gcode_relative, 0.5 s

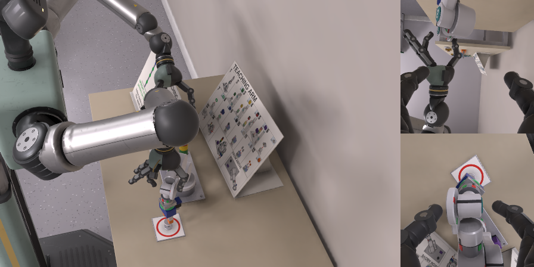R 383 -159 226, 0 -10 -100, -86 51 -5, 62, tips 0 -41 145, 23 102 129, 0 39 147, -23 103 129. L 467 64 320, -2 -88 -47, 100 -2 0, 94, tips 0 57 145, 23 -102 129, 0 -55 147, -23 -101 131. Base. Camera 171 -1122 1432, 22 67 -71, 96 -28 3

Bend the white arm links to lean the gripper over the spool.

T1 G91 G1 X-9.9 Y-9.1 Z76.4 A0.0 B0.0 C0.0 S62.0
T2 G91 G1 X0.0 Y0.0 Z0.0 A0.0 B0.0 C0.0 S94.3
